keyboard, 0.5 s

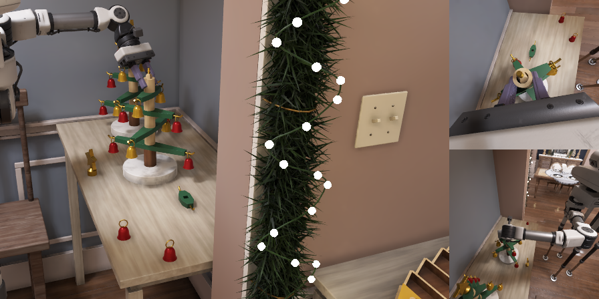R -211 495 1574, 48 77 -42, -66 0 -75, 31. Base. Camera 800, 2 41 91, 100 -4 0

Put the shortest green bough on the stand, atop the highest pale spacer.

> z19
